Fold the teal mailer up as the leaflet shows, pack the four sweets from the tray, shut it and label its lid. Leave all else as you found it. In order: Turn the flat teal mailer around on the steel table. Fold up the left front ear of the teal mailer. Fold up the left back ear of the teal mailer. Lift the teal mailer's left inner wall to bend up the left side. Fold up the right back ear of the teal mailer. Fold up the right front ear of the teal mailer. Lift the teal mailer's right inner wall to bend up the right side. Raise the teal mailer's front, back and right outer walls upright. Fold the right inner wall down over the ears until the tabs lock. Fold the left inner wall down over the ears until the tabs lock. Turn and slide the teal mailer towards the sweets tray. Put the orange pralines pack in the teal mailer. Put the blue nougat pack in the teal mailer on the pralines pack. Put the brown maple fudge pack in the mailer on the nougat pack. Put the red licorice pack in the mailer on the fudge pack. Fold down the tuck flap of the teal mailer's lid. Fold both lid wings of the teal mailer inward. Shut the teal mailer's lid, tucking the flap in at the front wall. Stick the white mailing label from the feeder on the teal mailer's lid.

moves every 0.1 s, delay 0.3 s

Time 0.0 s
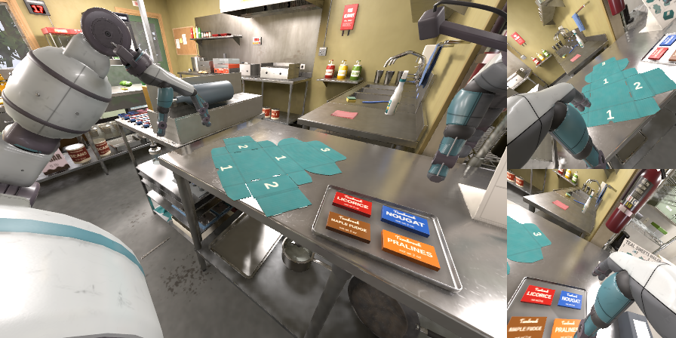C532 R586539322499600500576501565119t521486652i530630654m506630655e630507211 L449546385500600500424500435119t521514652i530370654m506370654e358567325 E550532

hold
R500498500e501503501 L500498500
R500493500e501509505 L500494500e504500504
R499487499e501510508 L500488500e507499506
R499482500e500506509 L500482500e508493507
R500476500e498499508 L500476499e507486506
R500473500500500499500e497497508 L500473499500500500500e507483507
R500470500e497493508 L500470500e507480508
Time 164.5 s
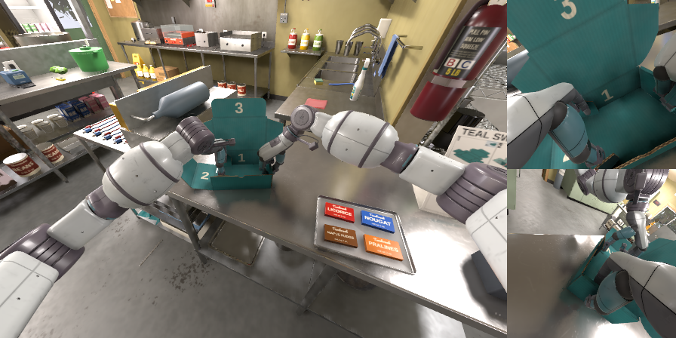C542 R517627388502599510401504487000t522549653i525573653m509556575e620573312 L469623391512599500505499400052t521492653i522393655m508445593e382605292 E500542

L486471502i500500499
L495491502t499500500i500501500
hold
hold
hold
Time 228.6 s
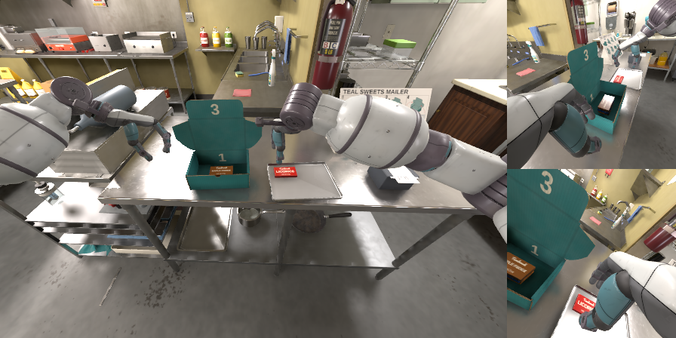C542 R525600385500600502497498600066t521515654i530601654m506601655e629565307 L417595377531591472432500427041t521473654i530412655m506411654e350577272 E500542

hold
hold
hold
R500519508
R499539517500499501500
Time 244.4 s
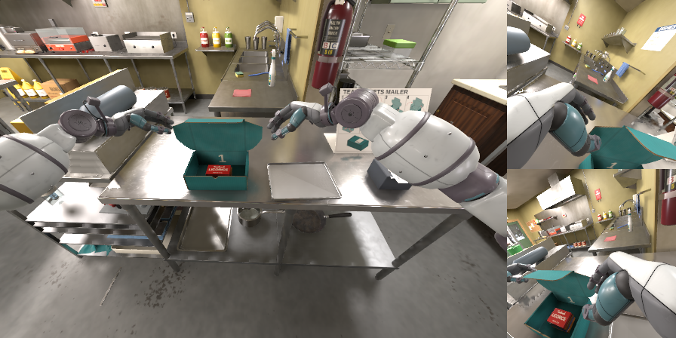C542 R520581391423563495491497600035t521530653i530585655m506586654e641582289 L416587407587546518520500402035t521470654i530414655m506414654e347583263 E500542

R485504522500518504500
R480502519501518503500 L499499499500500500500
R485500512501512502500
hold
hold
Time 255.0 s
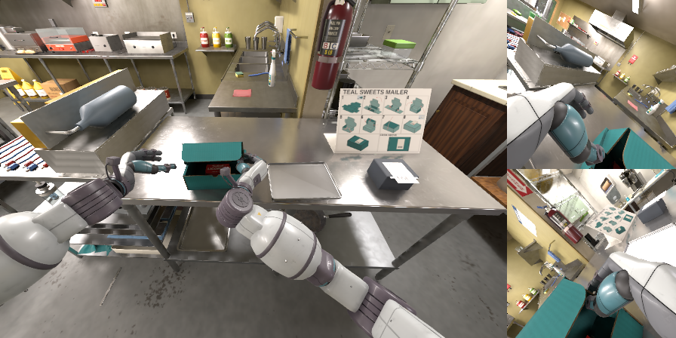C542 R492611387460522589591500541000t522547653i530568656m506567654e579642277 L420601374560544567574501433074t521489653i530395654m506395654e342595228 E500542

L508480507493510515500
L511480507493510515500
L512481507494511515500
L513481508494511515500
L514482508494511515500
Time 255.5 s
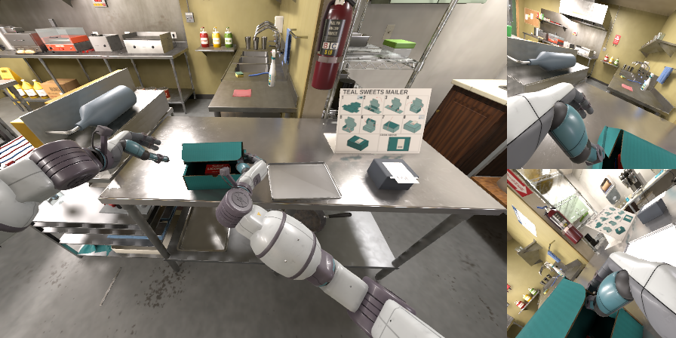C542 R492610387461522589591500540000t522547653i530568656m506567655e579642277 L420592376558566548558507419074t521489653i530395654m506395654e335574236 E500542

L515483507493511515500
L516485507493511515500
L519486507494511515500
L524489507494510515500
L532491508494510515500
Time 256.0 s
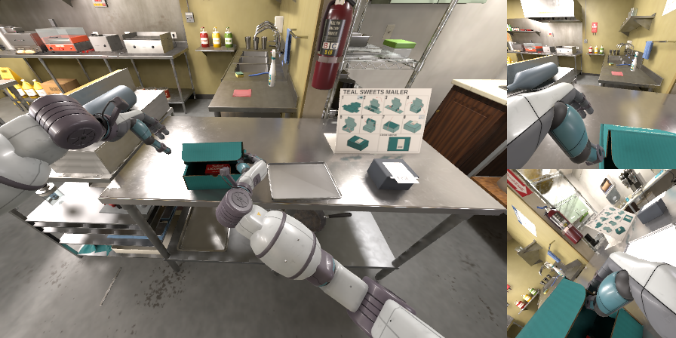C542 R492610387461522589591500540000t522547653i530568656m506567655e579642277 L427583378546584529539510408074t521489653i530395654m506395654e339574252 E500542

L539494508494511515500
L543498509493511515500e534497554
L545501508493511515500e536493552
L545501508494510515500e535486549
L541505507495510514500e533486542
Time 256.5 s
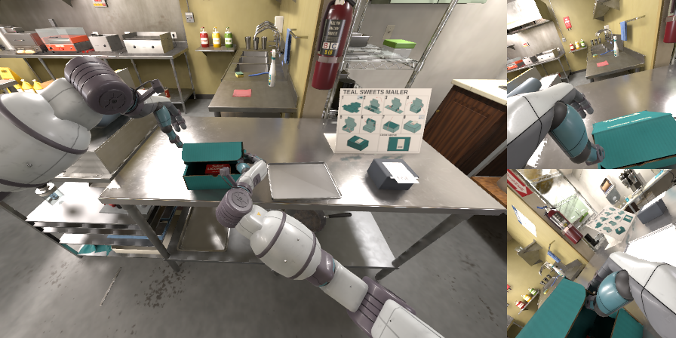C542 R492610387461522589592500540000t522547653i530568656m506567655e579642277 L441579381525596512518508402074t521489653i530395654m506395654e351576276 E500542

L534513505495508513500
L524522504497506509500
L512527502499503504500
R499502501 L502524500
L499513500
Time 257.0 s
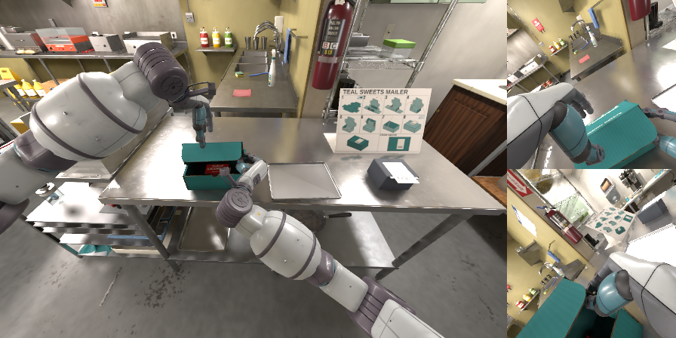C542 R492610387461522589591500540000t522547653i530568656m506567655e579642277 L461583384501600499500499400074t521489653i530395654m506395654e368571299 E500542

hold
hold
L500500500
hold
hold
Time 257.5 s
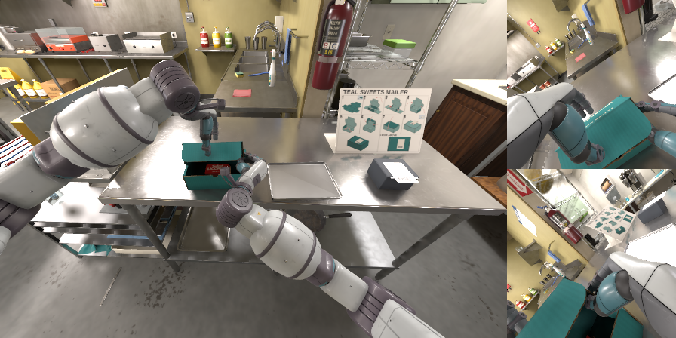C542 R492610387461522589591500541000t522547653i530568656m506567655e579642277 L462590384500600499499499400074t521489653i530395654m506395654e371575300 E500542

Rt502514495i500489496m500496498 L500500500
hold
L499500500
L499500500
hold
Rt501511496i499491497m500497498
Rt500504499i499497499m500499499 L500500500
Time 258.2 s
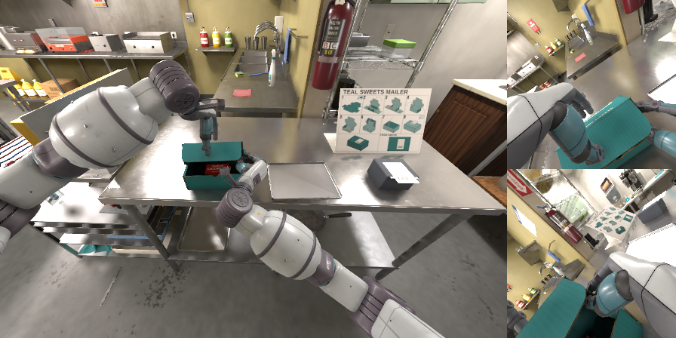C542 R492610387461522589591500541000t523547653i531568656m506567655e579642277 L462590384500600499499499400074t521489653i530395654m506395654e370575300 E500542

R500502500t500499500i500501500m500501500
hold
Rt500499500i500501500m500501500
Rm500501500
Rt500498500i500502500m500503500
Rt500494500i500507499m500507500
Rt499490500i500514499m500510500
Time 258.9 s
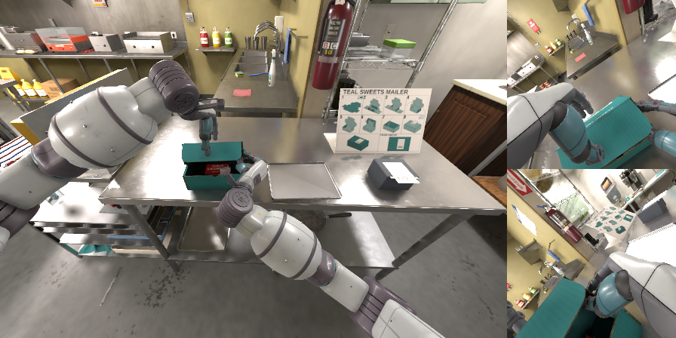C542 R492611387460523589591500541004t523545653i531570656m506569654e580642277 L462590384500600499499499400074t521489653i530395654m506395654e370575300 E500542

Rt499490500i499510499m500509500
Rt499494500i499505499
Rt500499500i499499499
Ri500499500
Rt500501500 L500500500
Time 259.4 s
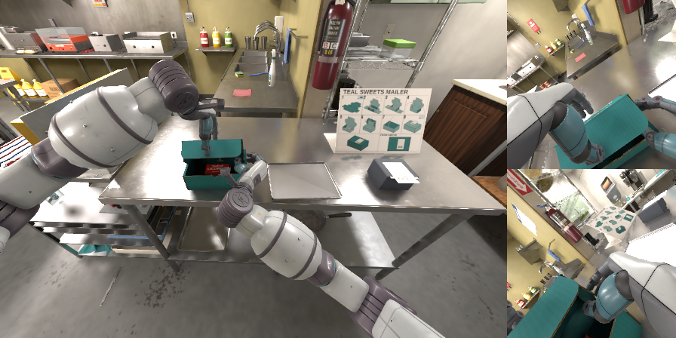C542 R492611387460523589591500541025t522535653i530582655m506579654e580642276 L462590384500600499499499400074t521489653i530395654m506395654e370574300 E500542

R500500498
R501499483
R503498467e508507485 Lt500499500
R512493466498496499500e523502485
R524488476496492498500e539493490
R536483488494488496500e555482494 L501507498504497500500
R542482495492486495500e564473497 L501518497508495500500
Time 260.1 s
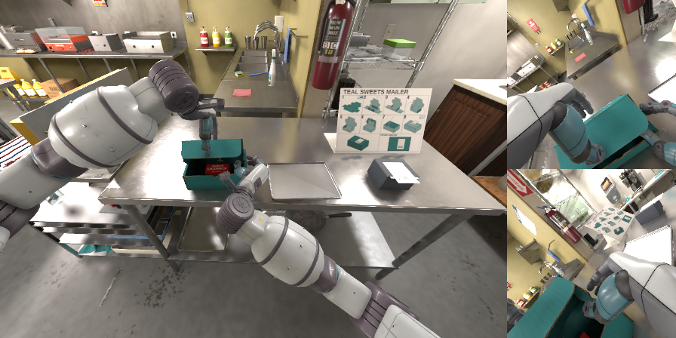C542 R492611380460523589591500541025t522535653i530581655m506581654e581643273 L462590384500600499499499400074t521489653i530395654m506395654e371574299 E500542

R545479498491485494500e569465499 L500523497510495501500t500501500
R542480498492485495500e567461498 L499522500510496501500
R528486498495490497500 L499521505507497500500
L499520510504499500500
R501500501499499499500 L499521512e501506498
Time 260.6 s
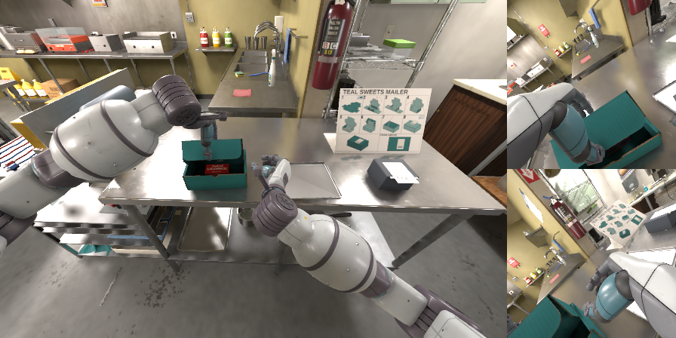C542 R509603373445536576581499559025t522535653i530581655m506581654e608634270 L462595384499600508504508400073t521489653i530395654m506395654e368578296 E500542

L498522510501500500500
R500500501 L500519501503500500500m500501500
L501517491505500500500
L501512490t500498500
Lm501501500
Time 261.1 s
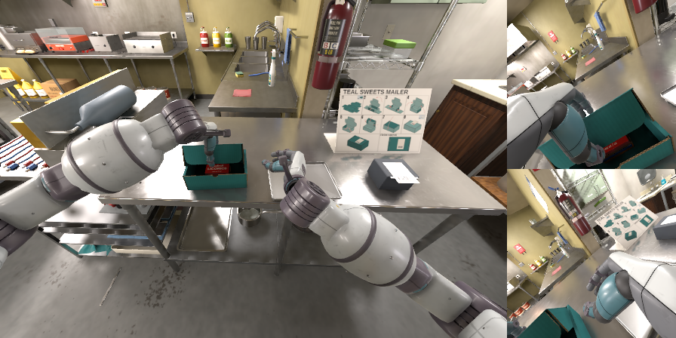C542 R516600372440541568575500566025t522535653i530581655m506581654e620626270 L462604388499599515506515401075t521490653i530395654m506394654e369582294 E500542

Lt500495500i500505500m500503500
Lt500493500i500506500m500504500
hold
hold
Li500506500m500504500
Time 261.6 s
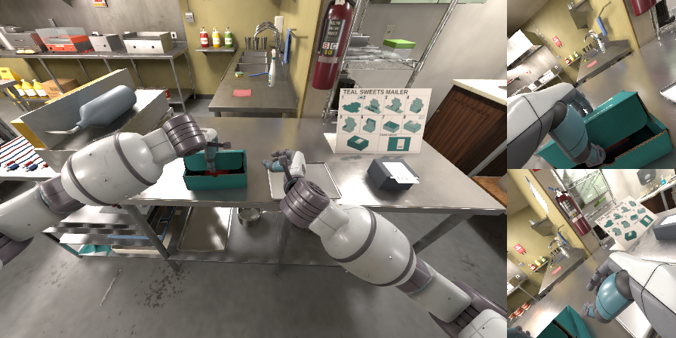C542 R516600372440541569575500566025t522535653i530581655m506581654e620626270 L462608386499598521506521402079t521491653i530392654m506391654e367585291 E500542

L500505499499500500500t500496500
L500507498501500500500
L500509498502500500500i500505500m500503500
L500509498502500500500
L500508498501500500500t500497500
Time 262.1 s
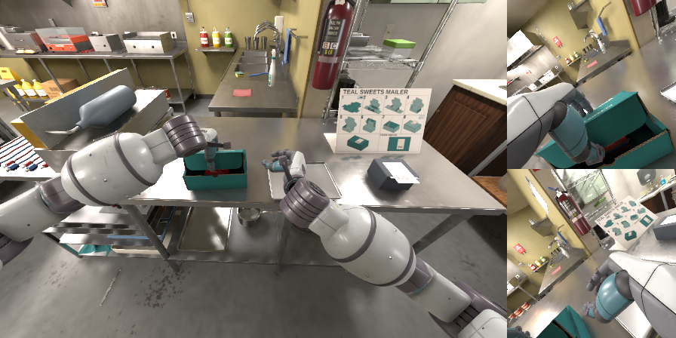C542 R516600372440541569575500566025t522535653i530581655m506581654e620626270 L462608386499598521506521403075t521488653i530393654m505392654e367585291 E500542

L500507499t500498500i500504500
L500506499499500500500i500503500
Lt500499500
L500504500m500502500
hold
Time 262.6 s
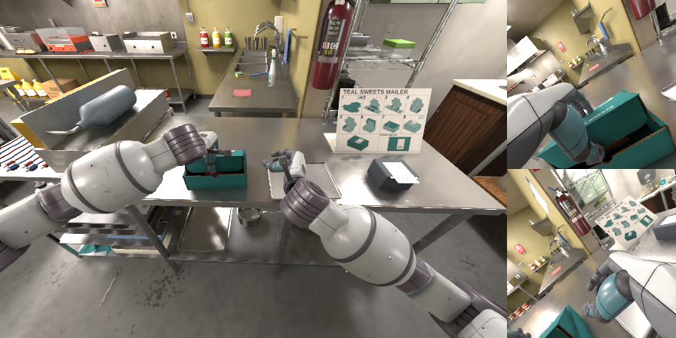C542 R516600372440541569575500566025t522535653i530581655m506581654e620626270 L462610385499596526506527404075t521488653i530394654m506392654e366587288 E500542

hold
L502504498495500500500t500499500i500502500m500501500
L503503496492500500500t500499500i500500501m500500501
L503503495490500499500t500501500i500499500m500500501
L503503494489500499500m500501500
